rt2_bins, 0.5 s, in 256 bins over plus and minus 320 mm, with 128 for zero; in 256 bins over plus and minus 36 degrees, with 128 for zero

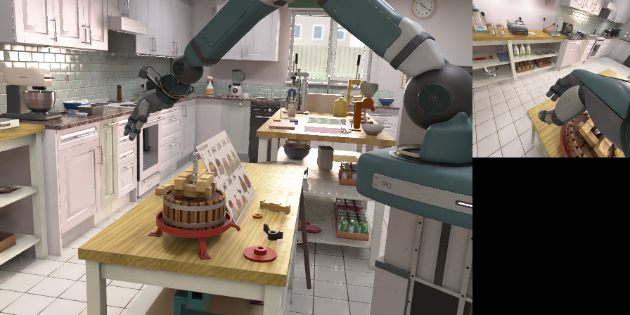R 271 -679 349, 47 -16 -87, -33 -94 0, 34, tips 15 22 124, 21 72 125, 4 72 125. Base. Camera 811 306 531, -67 -72 -21, -74 67 4

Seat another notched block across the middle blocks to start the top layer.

0 129 128 128 128 128 128 163 128 128 128 128 128 128 128 128 128 144 128 116
